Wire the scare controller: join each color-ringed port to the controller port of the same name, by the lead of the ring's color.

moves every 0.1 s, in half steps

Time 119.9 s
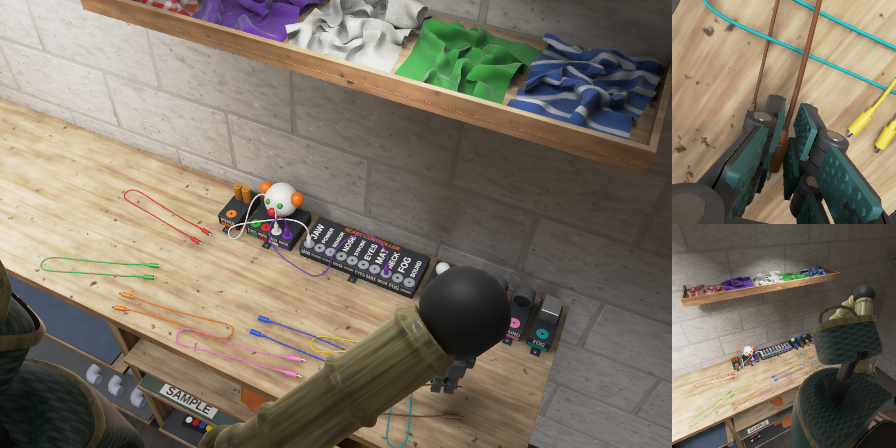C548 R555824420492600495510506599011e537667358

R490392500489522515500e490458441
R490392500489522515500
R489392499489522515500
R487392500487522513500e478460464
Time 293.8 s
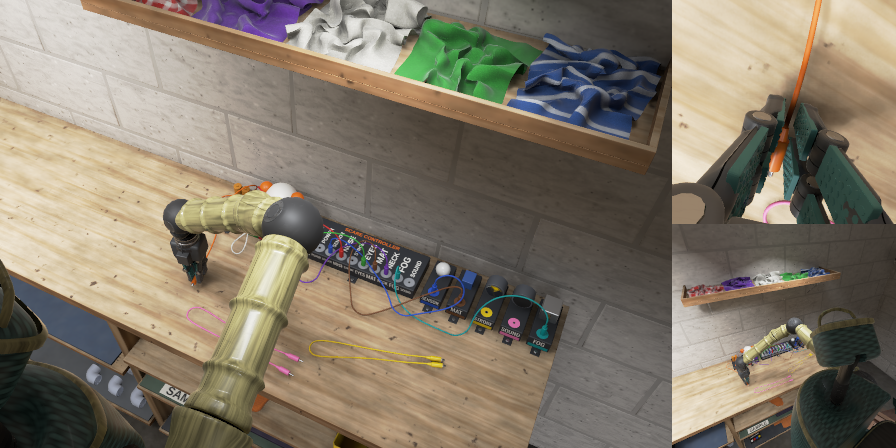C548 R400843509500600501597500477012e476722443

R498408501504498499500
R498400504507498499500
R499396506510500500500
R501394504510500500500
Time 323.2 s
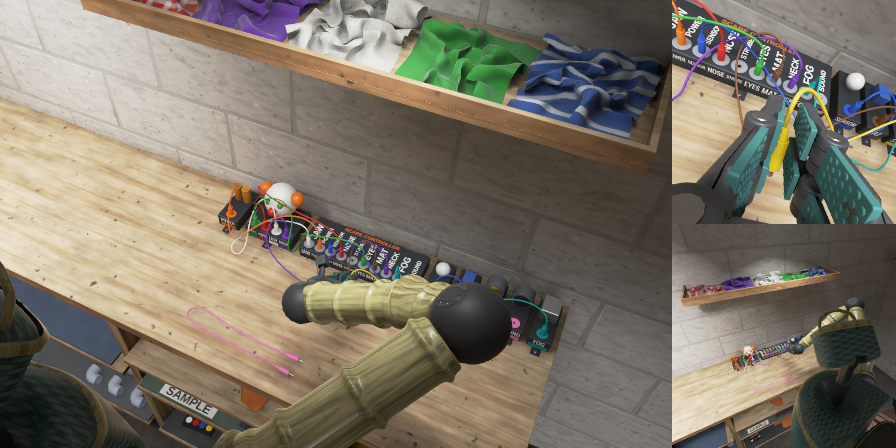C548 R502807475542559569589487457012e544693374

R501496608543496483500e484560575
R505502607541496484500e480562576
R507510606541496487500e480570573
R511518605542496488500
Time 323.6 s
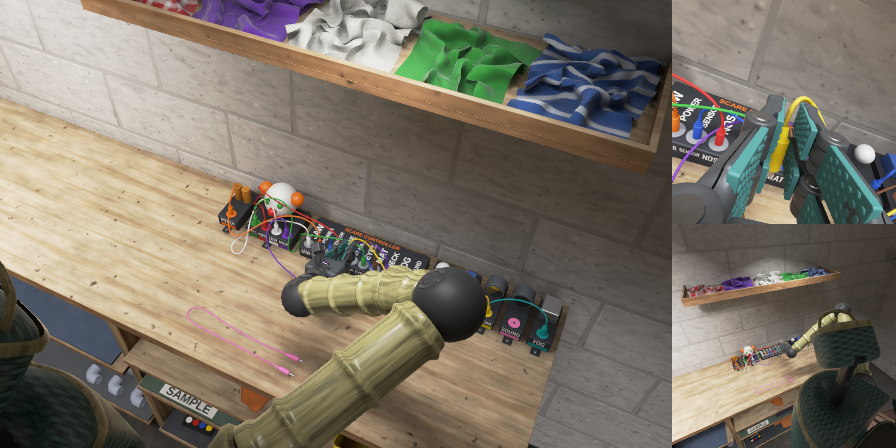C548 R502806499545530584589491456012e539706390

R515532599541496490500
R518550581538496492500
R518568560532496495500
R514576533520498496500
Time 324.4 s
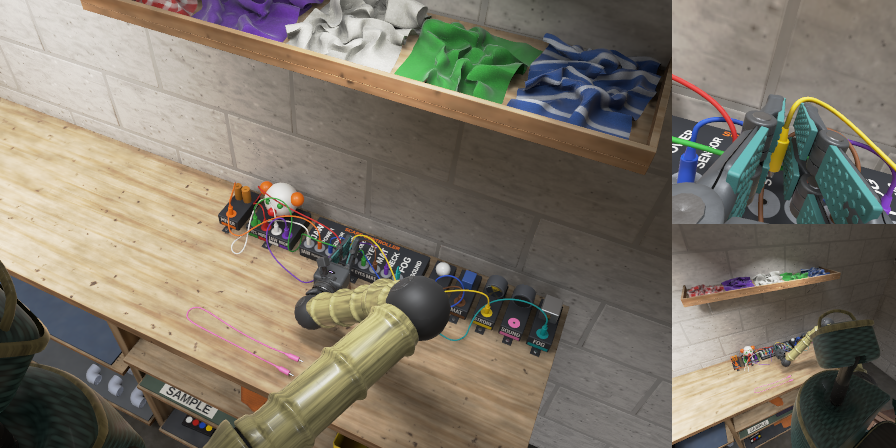C548 R504828518543500590590500457012e532736408

R501504494
R502502499
hold
R500502500
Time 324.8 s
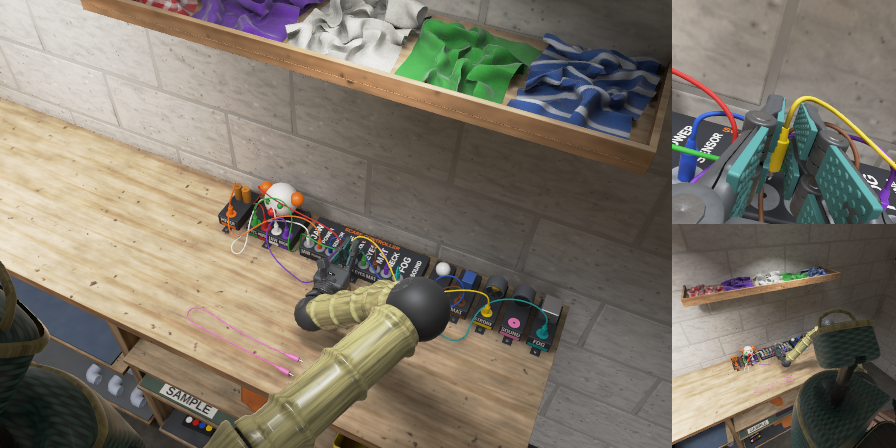C548 R505828517543500590590500457012e533736408

R500510500
R502518499
R502526499
R501530502
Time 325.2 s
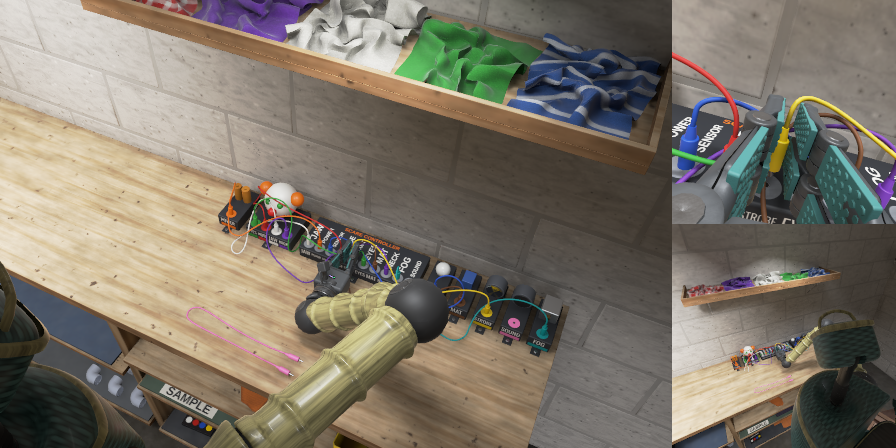C548 R505832517543500590590500457012e532739409

R500524503
R498518501
hold
R502512499
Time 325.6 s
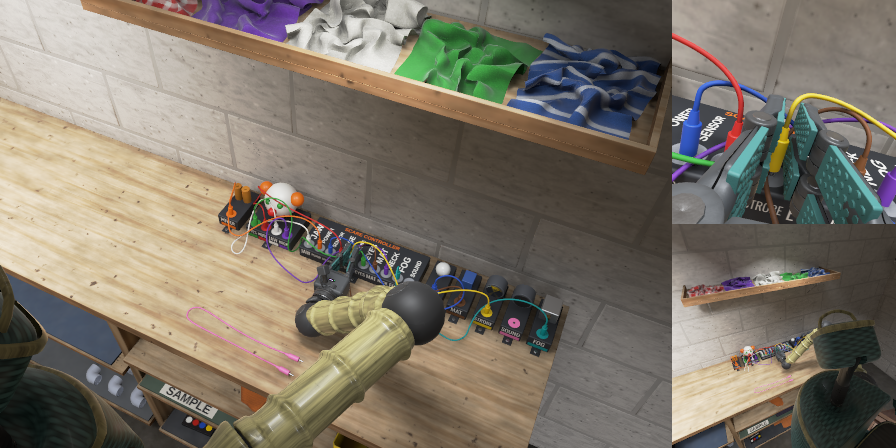C548 R505835517543499590590500457011e531742410

hold
hold
R500518500
R500524500
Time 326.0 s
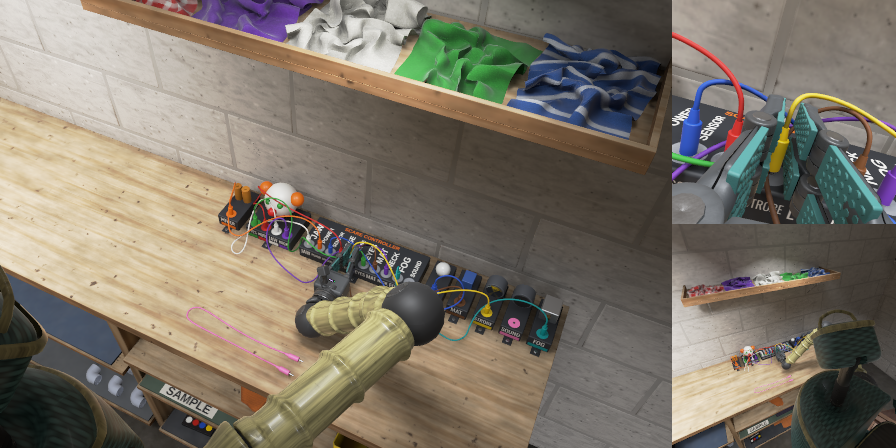C548 R505835517543498590590500457011e531743410

R501530502
R503532500
R503530500
hold
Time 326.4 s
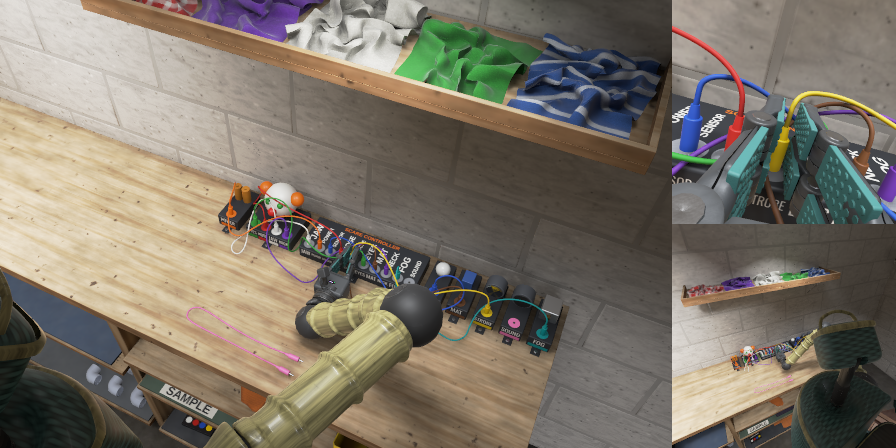C548 R505836517543497590590500457012e531744410

hold
R500528500
hold
R500524500
R502516499
R502508499
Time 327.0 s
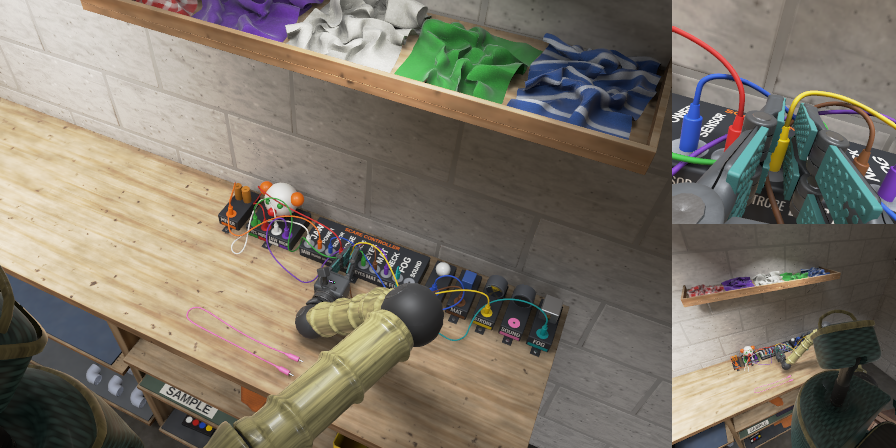C548 R505836517543498590590500457011e531744410

R502502499
R500498500
hold
hold
hold
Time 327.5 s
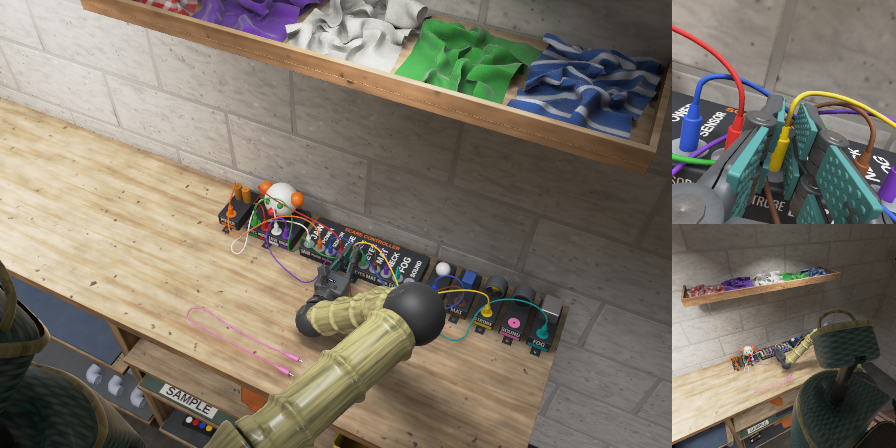C548 R505836517543500590590500457011e532743409

R499490498
R497484497
R490484490
R482484484
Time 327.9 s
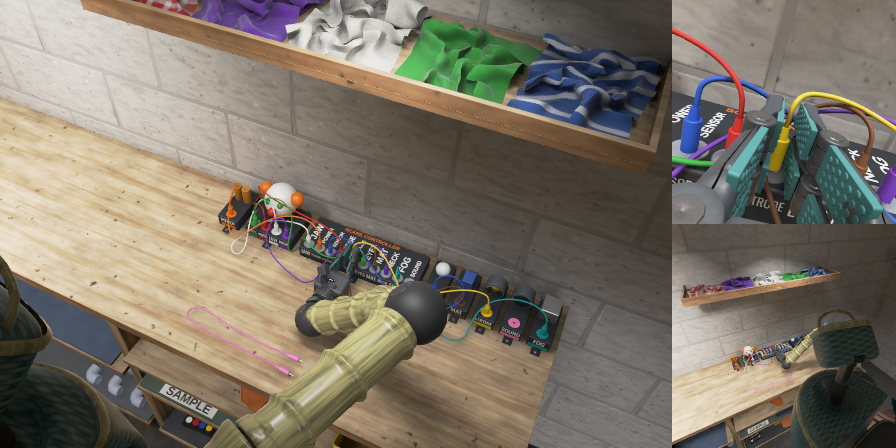C548 R504835517544500590590499456012e532742409

R473486483e495492504
R464488485e492492509
R455488490e489496512
R452488495
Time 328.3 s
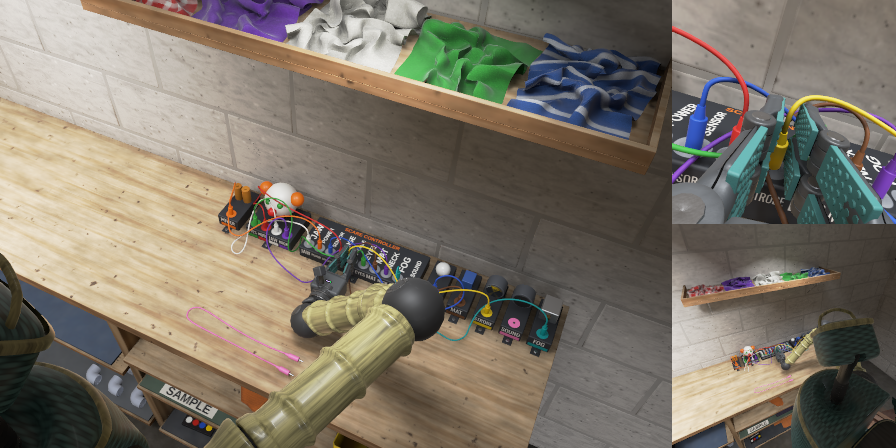C548 R503835516546499589589497454012e530741411

R456480497
R466468497
R484464500
R505470506
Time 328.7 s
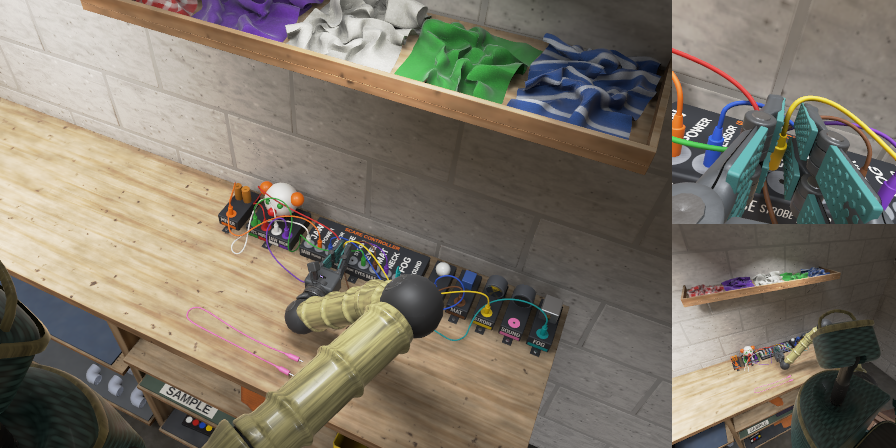C548 R500829517544500590590498456012e531738410

R534488506
R535496505503496503500
R520498499
hold
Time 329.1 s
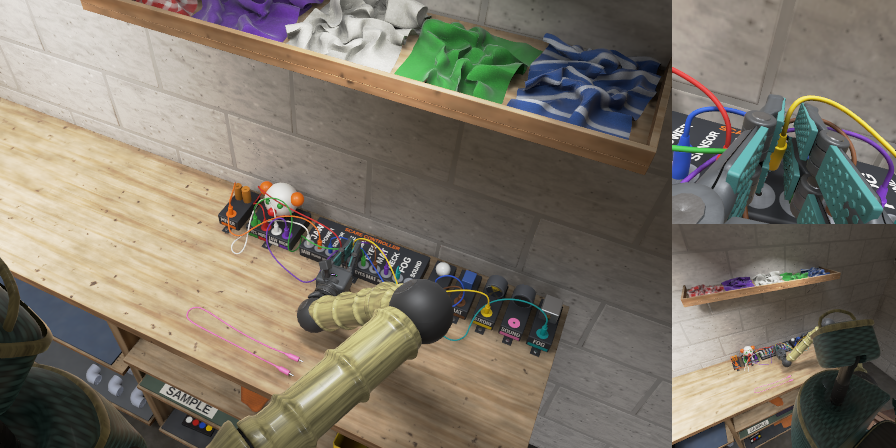C548 R506829517542499591591500458012e533737407

hold
R498500501500502500500
hold
R497500503
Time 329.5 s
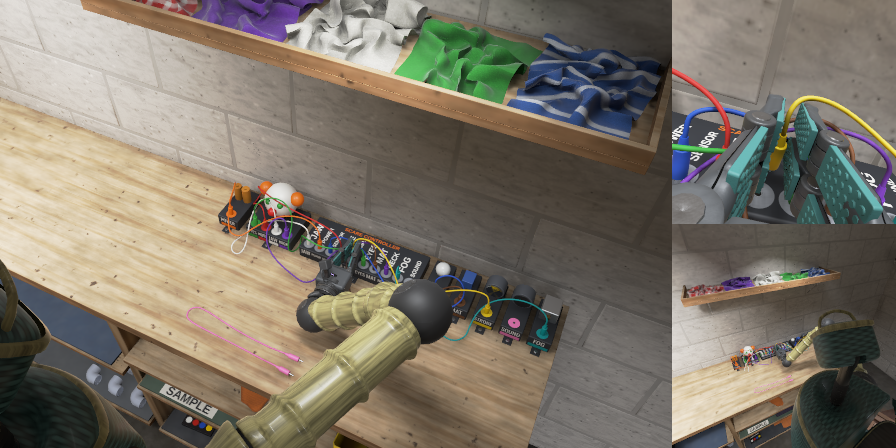C548 R506829517543500590590500457012e533737407

hold
hold
hold
R500498500496500501500
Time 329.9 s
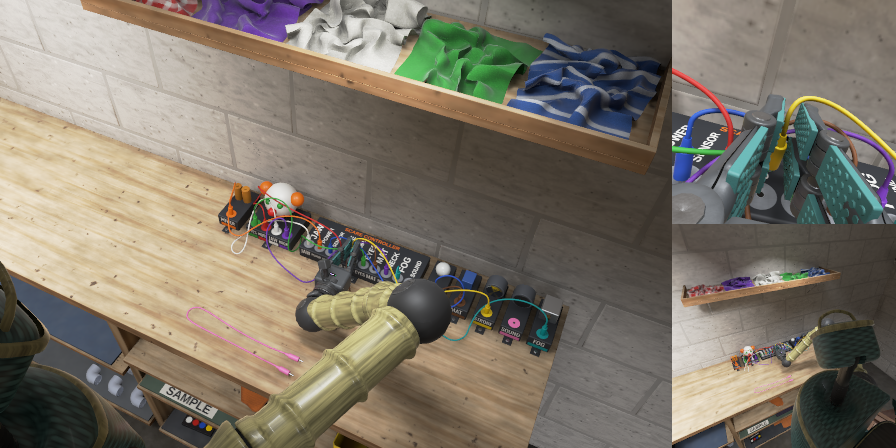C548 R505829517543500590590500457012e533737407

R500496500490500503500
R500494503485500507500
R498492504478500511500
R499490506475500513500
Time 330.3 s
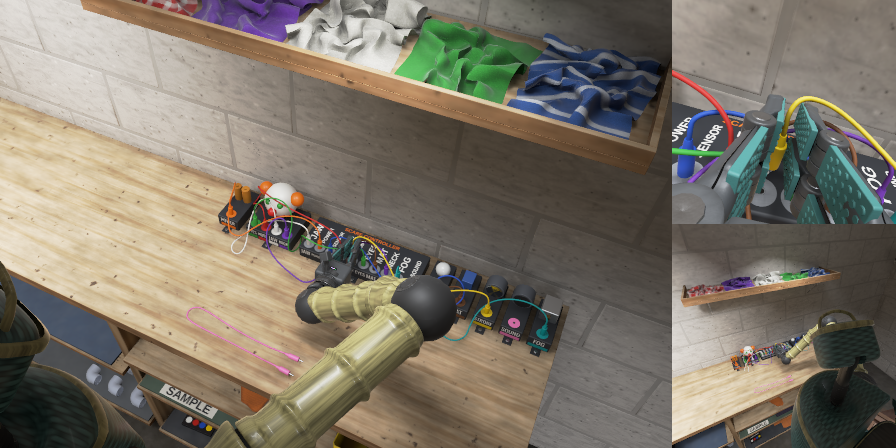C548 R505828518543515589590500457012e534732405

R500490503476500512500e503450487
R498494501481500508500
R498496501488500505500
R498498501495500504500
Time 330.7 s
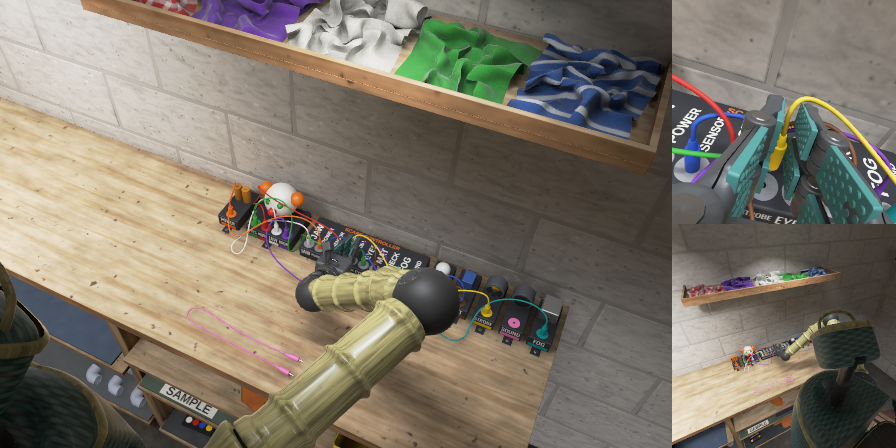C548 R505827518541527587590500457012e535724404

R500498500498500501500
hold
hold
R498508501
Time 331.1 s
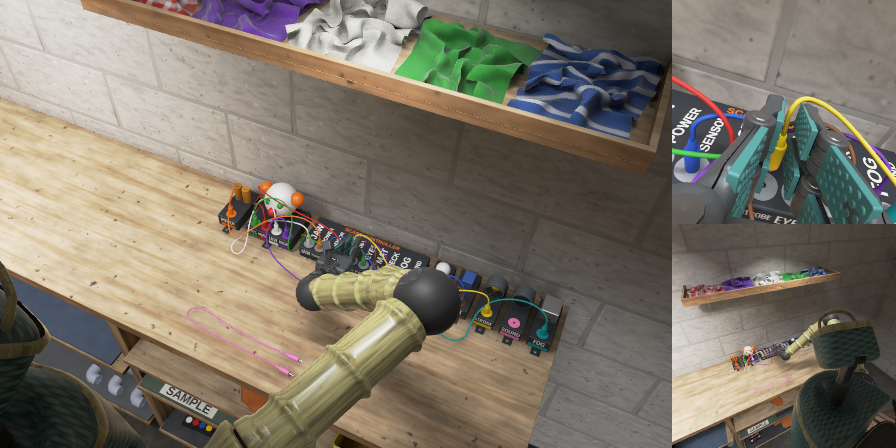C548 R505827518541528587590500457012e535724403

R498520501
R499528498
R499528498
R499524498
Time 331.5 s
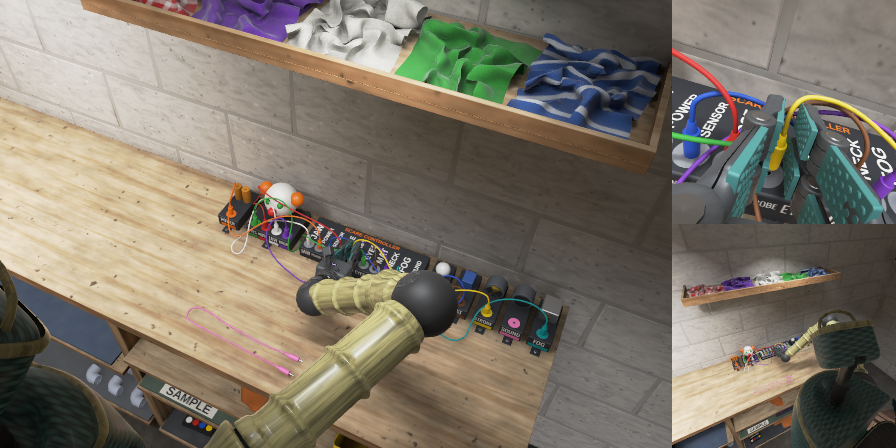C548 R505832518542527587590500457012e534728405

R497518500
hold
hold
R500516500
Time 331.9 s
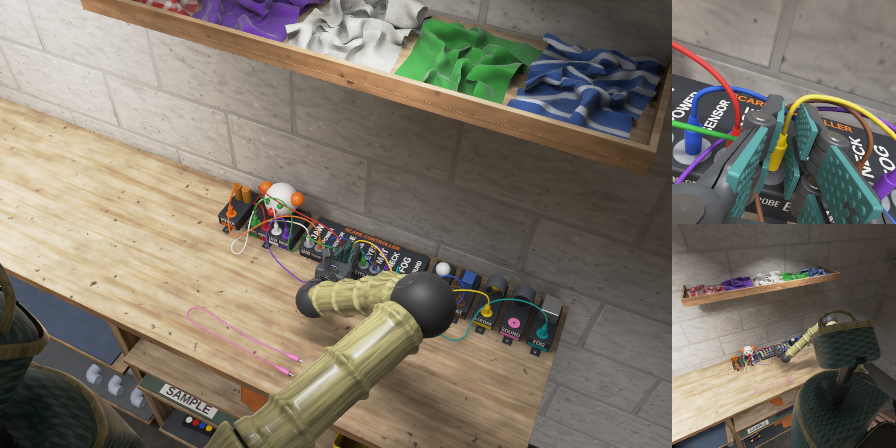C548 R505833518542527587590500457012e534729405

R500524500
R501530502
R501532502
R501528502
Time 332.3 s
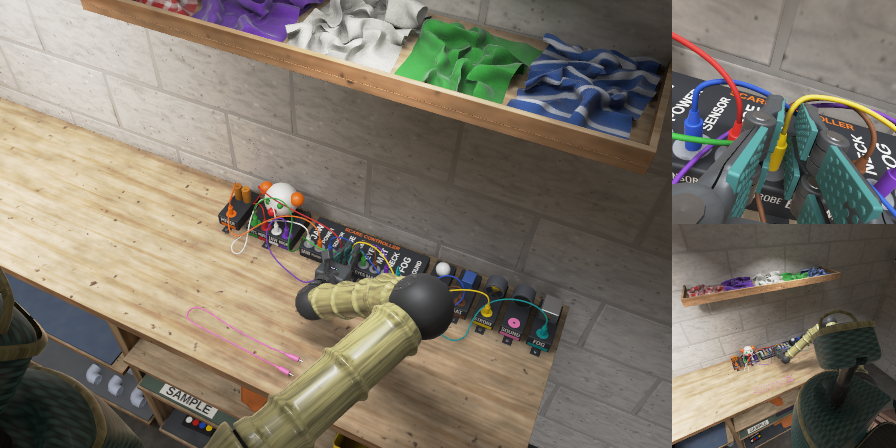C548 R505834518542525587590500457012e534731406

hold
hold
R501518502
R501512502
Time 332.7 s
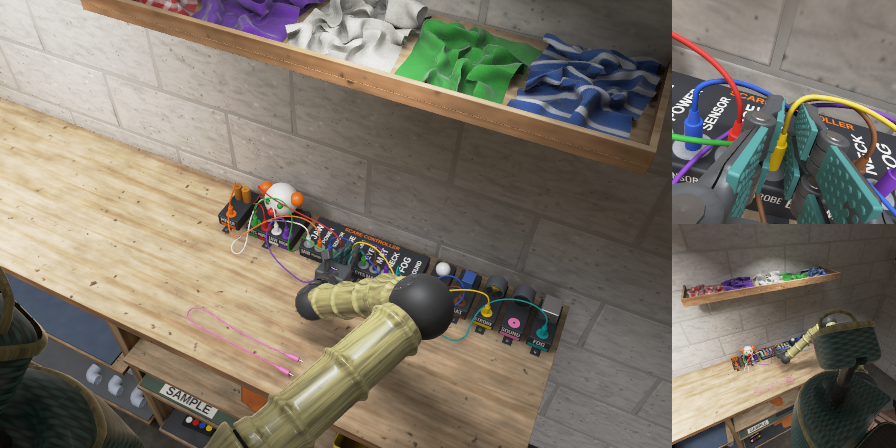C548 R505834518542526587590500457012e534731406

R501504502
R501496502
hold
hold
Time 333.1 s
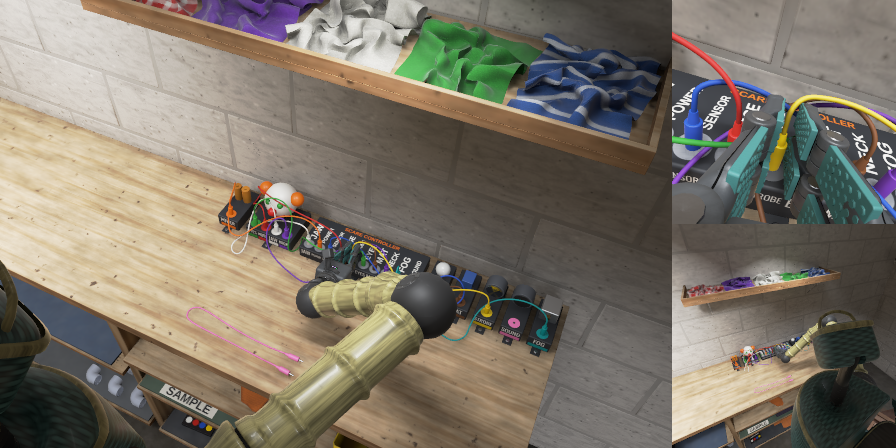C548 R505834518541528587590500457012e534730405

R500496500500500500510
hold
hold
hold
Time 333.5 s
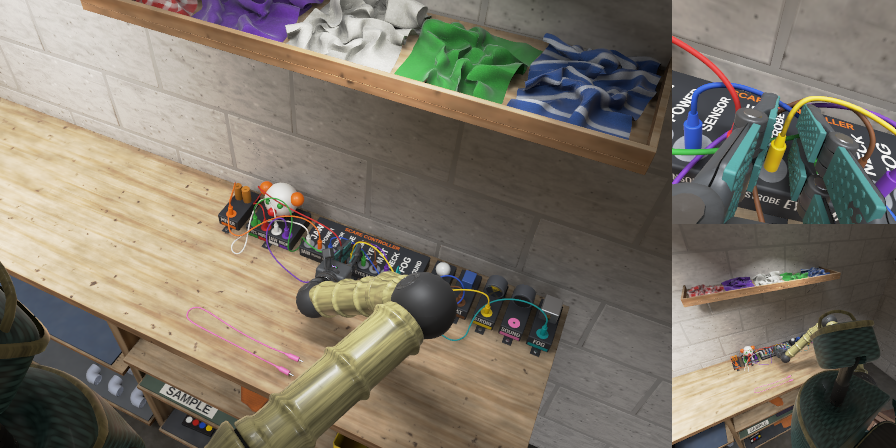C548 R505834518541528587590500457020e534729405

R499500498
R495498491
R489496478e502488496
R480488457495502497500
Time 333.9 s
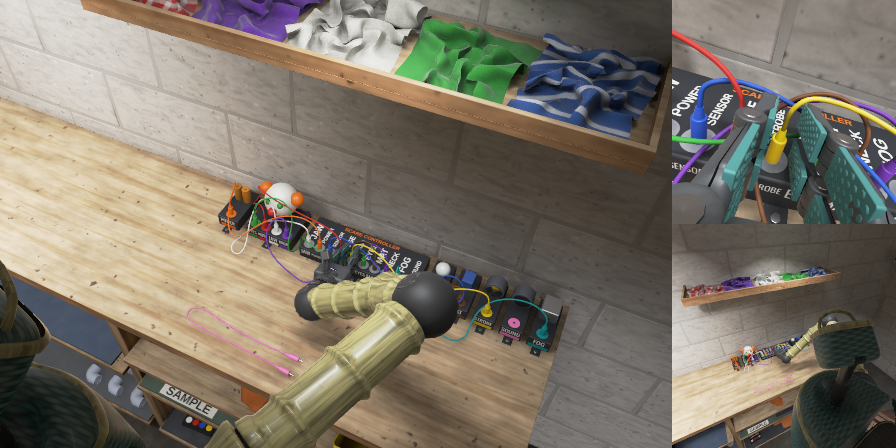C548 R504833514541528587590499457021e534728405

R472474440486504493500
R467458434471506490500
R467446434459506488500
R464448434450504490500
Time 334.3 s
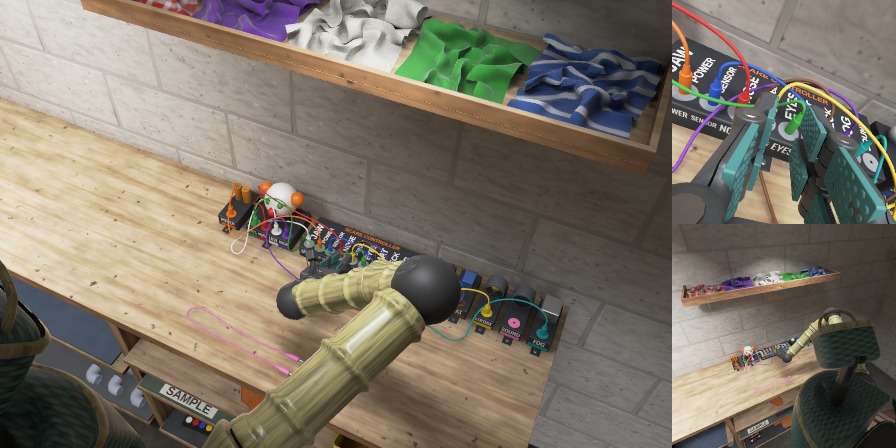C548 R497824500547544577588482457022e533714402

R461458428447500492500
R462468425445496496500e461392488
R463478427446492501500e462400485
R461484428449486504500
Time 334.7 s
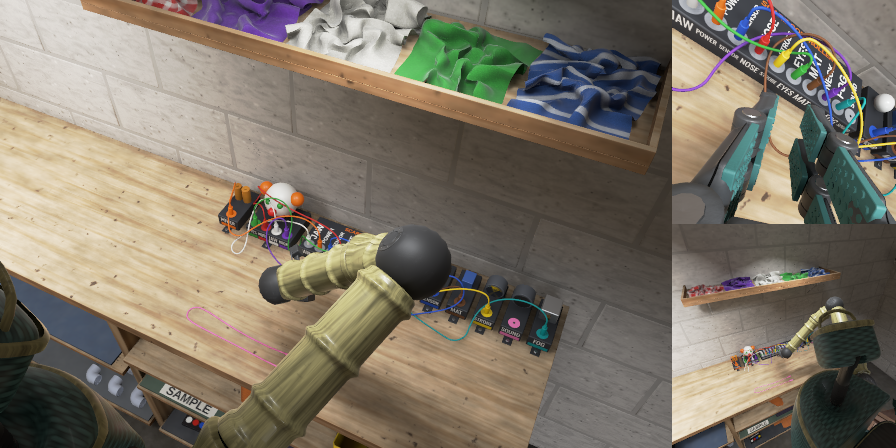C548 R489818484545569556589465472022e526691399

R463490430448482506503
R464494434451478510500
R464500434453476513500
R466504437456472513500
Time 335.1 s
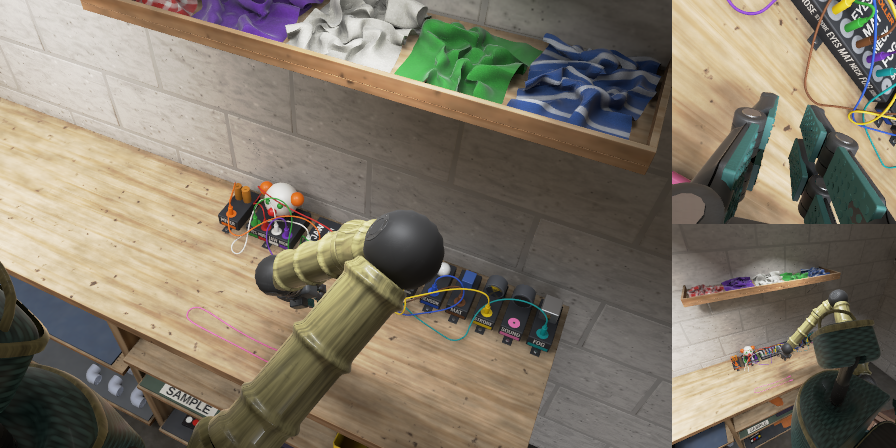C548 R482817469531588535594466500022e521677393

R467508441459466513503
R469512443462462513503e503486482
R470514447466460512500e514500483
R472516450470458514500
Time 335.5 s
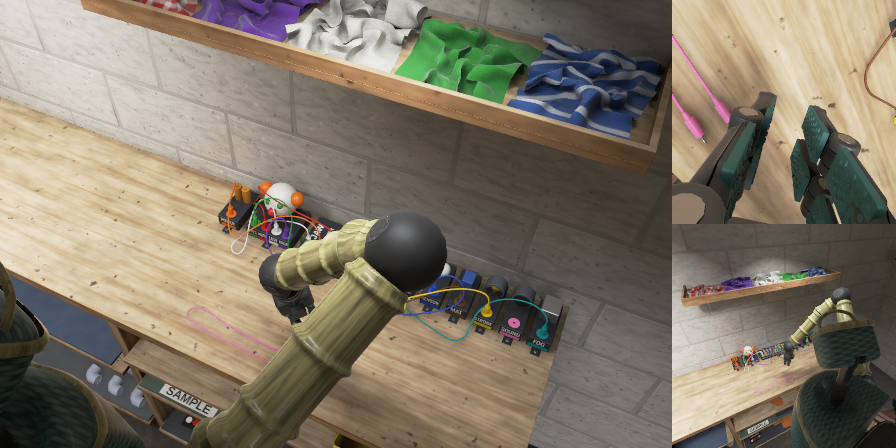C548 R475820457516597517591479535025e521673390

R475520454475456513500
R477522459478454511500
R481524464482450510500
R484526472486450509500
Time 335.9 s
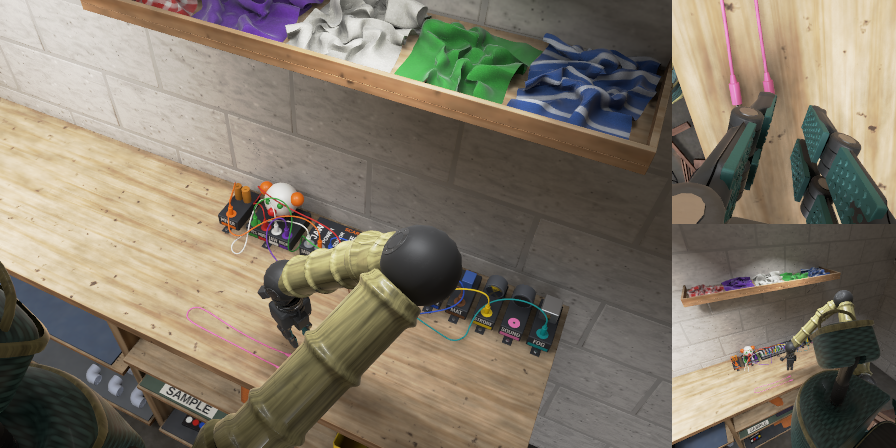C548 R471825448504600505574494567025e527678387

R488528479489450506500
R491526486493454504500
R494524489494460502500
R496516495497472503500
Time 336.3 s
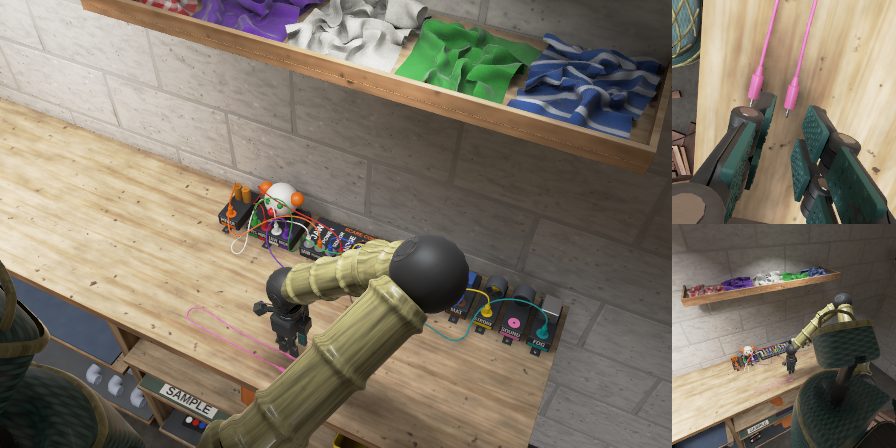C548 R469830445500600500548500588025e530685388

R497510497498484501500
R499504498500492500500
hold
hold
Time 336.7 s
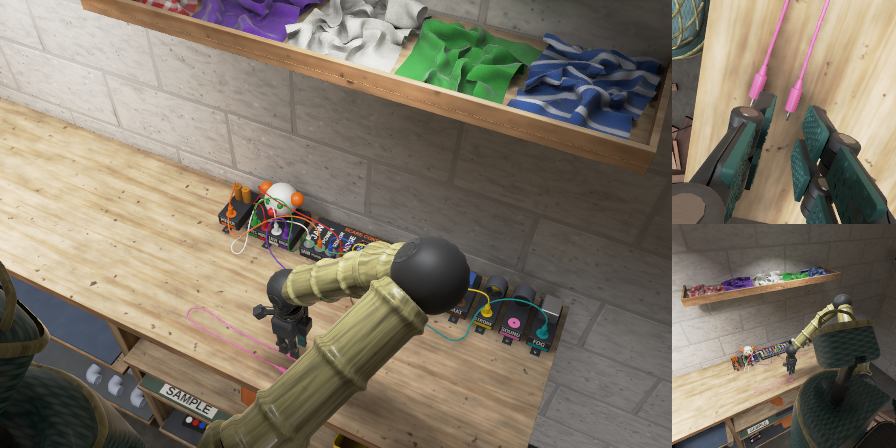C548 R469831445500600500543500590025e531686389

hold
R495508504
R489520509
R481538518
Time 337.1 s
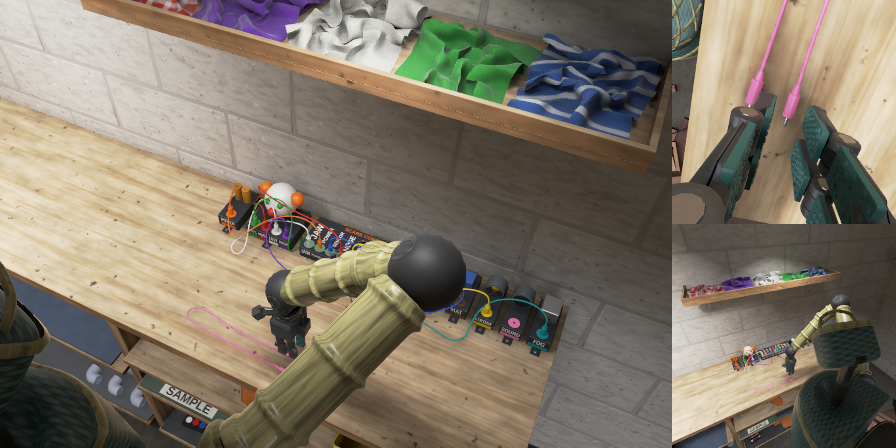C548 R468834446500600500543500590025e530687391

R475554523499502498500
R481562521
R487560513
R494546505
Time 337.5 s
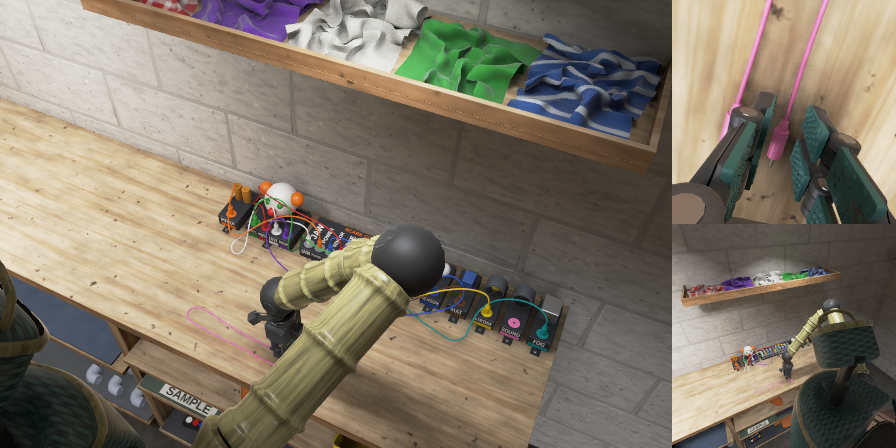C548 R464847450500600499544501590025e525695403

R497528500
R500512500
hold
hold
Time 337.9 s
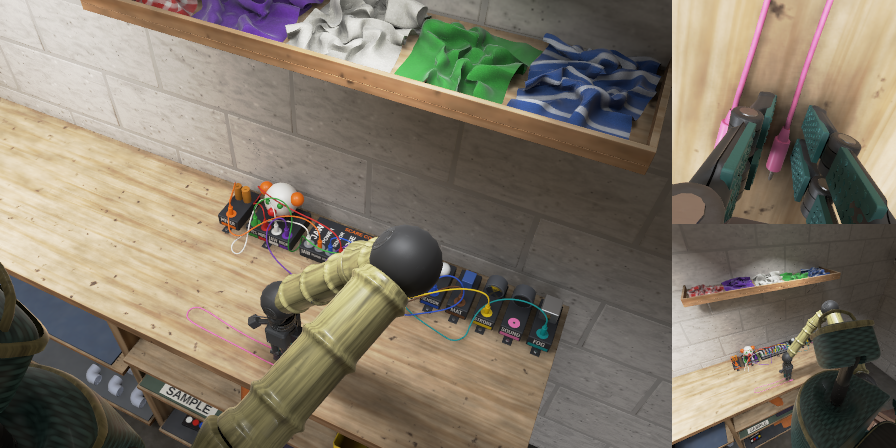C548 R464850450500600500544500590025e524698405

R500502500500500500475
hold
R498502501
hold
hold
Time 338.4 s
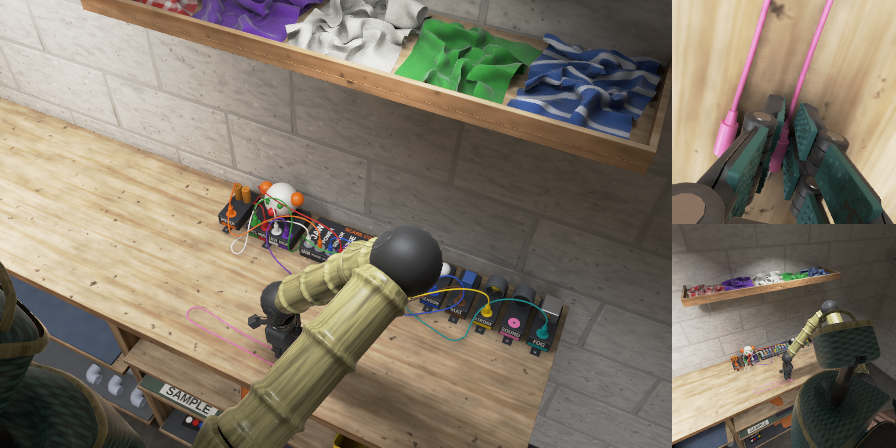C548 R464850450500600499544500590011e524698405

hold
R498488501
R500474500503502500500
R500452500506510498500
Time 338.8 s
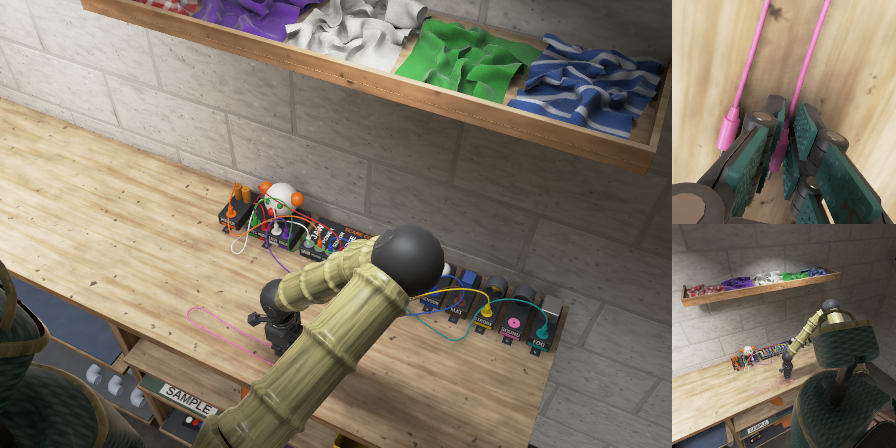C548 R464846450500600501546499589011e524696404

R503436500509518495500
R507432505515530490500
R512438508523540487500
R517442512526542484500
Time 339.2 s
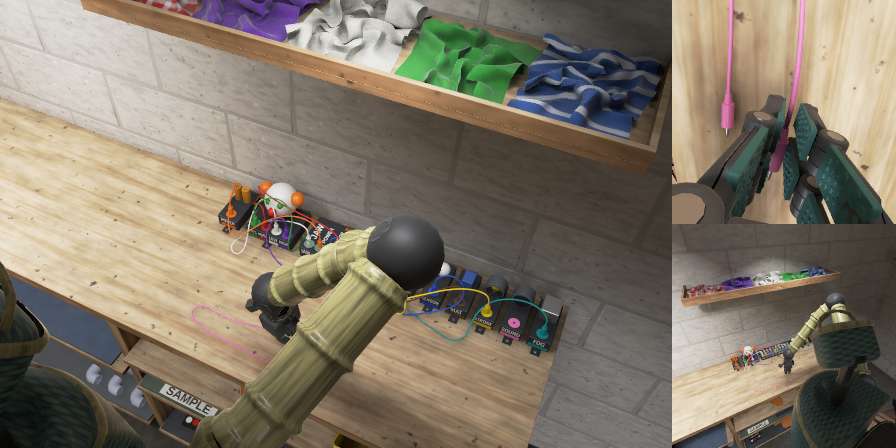C548 R466832451510599514565483574011e522684398

R524444514526540484500
R533448514529540484500e504476476
R539450519533538486500
R545452523535536486500
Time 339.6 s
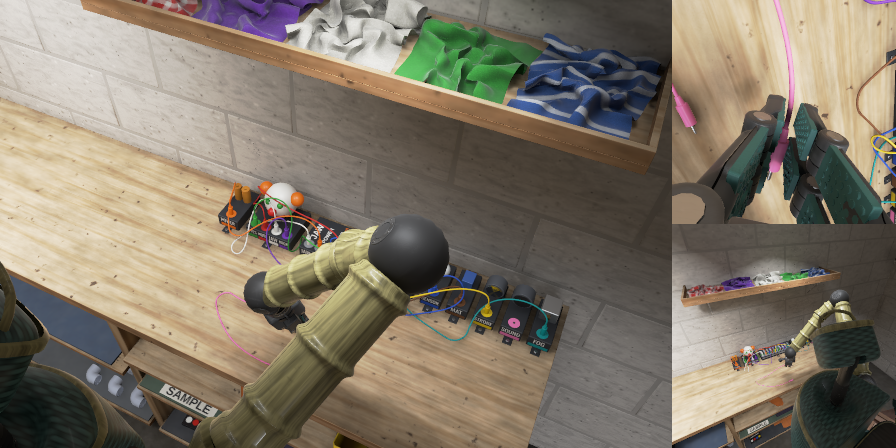C548 R474821455527591530580461546011e522678392

R550454526537536485500
R554458531538534487500
R561462533541530490500
R568464535544528490500
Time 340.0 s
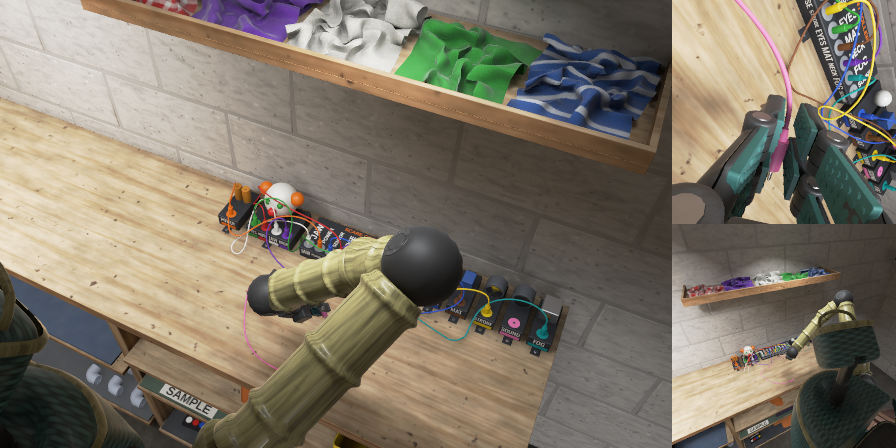C548 R487811462544577547583446511011e527678387

R572468537546524493500
R576472541547522495500
R580476543550518498500
R583482543551514499500
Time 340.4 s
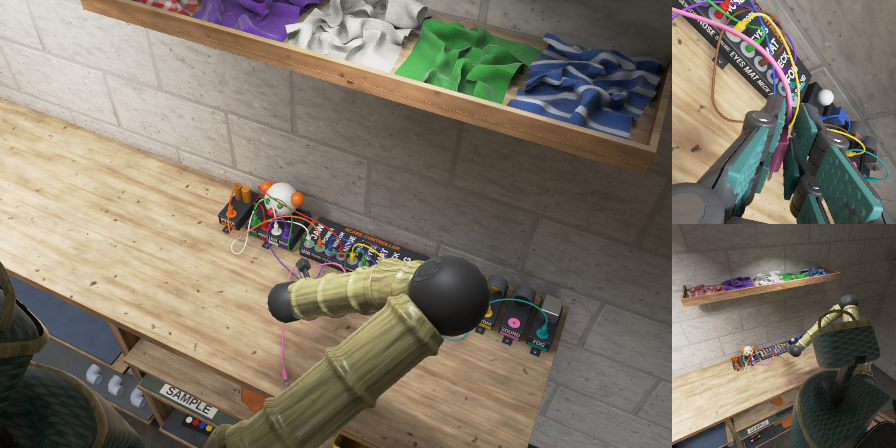C548 R503805472554556563581446478011e537687381

R587486545551512502500
R589494548551508505500
R590500553552504506500
R590506555552500509500
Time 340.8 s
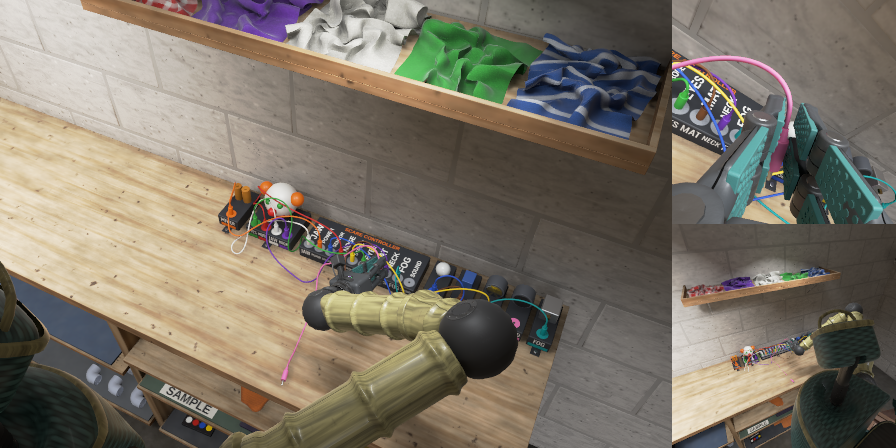C548 R523804483556531577582463455011e548703372

R590516555550496510500e540582470
R584528555550490513500
R574540555547486516500
R558560548538484515500
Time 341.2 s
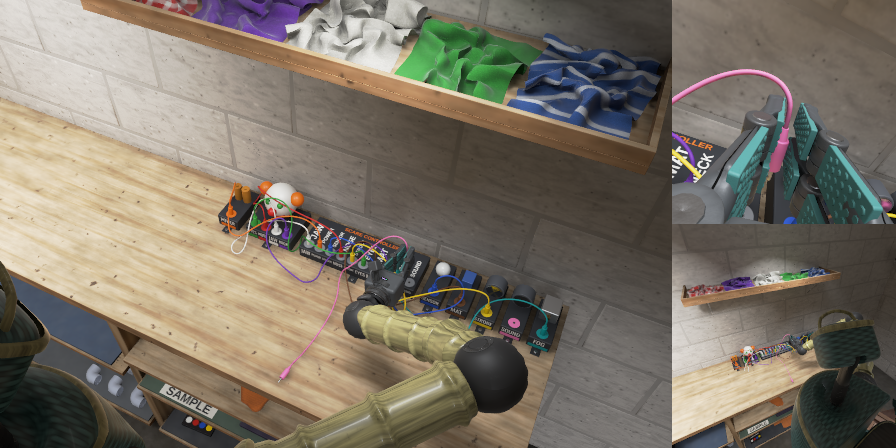C548 R540810496548507587588490453011e556722368

R539574538530484514500
R519580520518490509500
R505576506
R496554495
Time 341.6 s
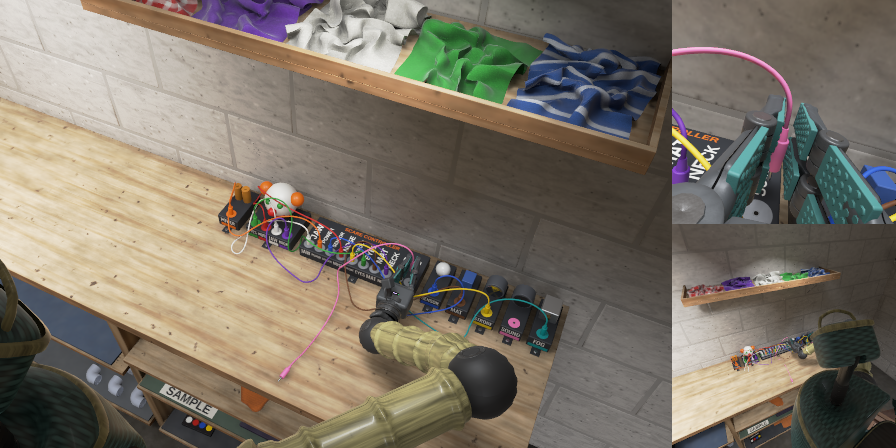C548 R544826500542500591591500458011e555737373

R493530488
R494512489
hold
hold
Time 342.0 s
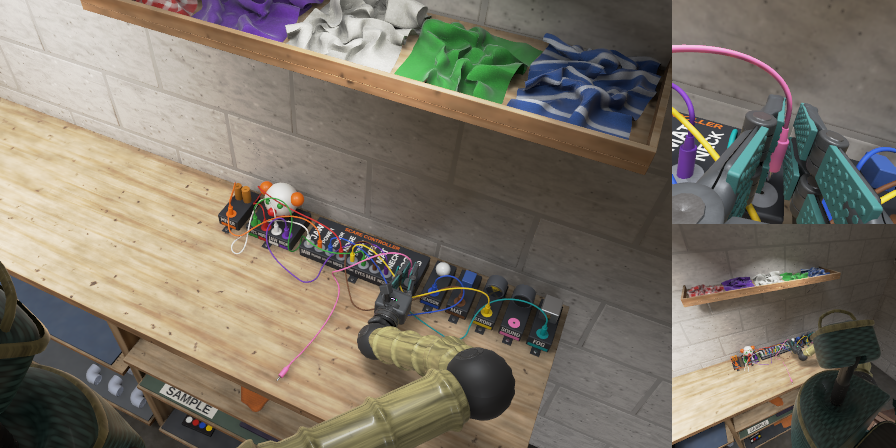C548 R543828498543500590590500457011e555739373

hold
hold
hold
hold
R500508503
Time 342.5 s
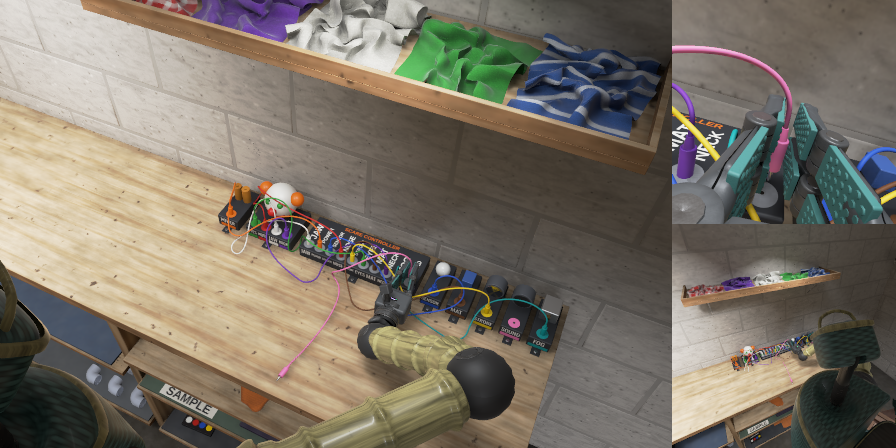C548 R543828498543500590590500457011e555739373

R498516504
R498522504
R500522503
R500518503
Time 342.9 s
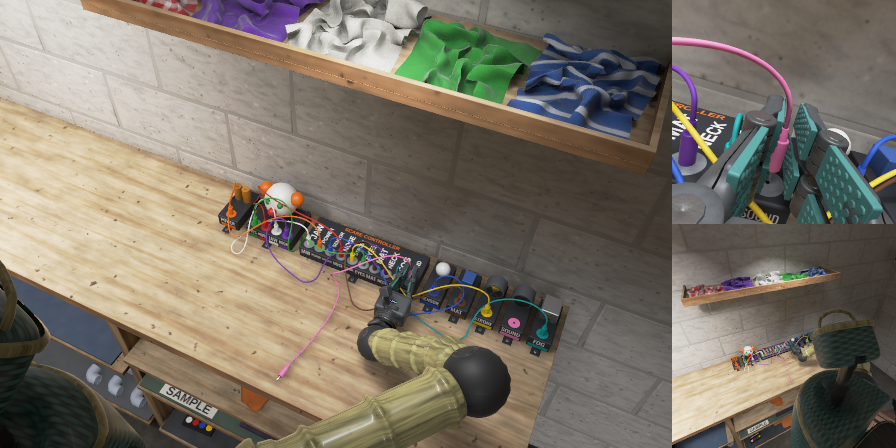C548 R543833499543500590590500457012e554742376

R498514501
hold
R500514500
hold
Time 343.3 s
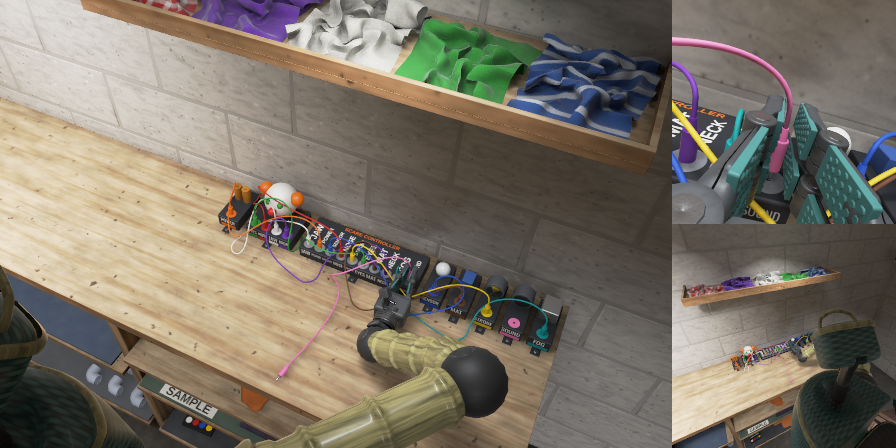C548 R543834499543500590590500457011e554743376

hold
hold
hold
hold
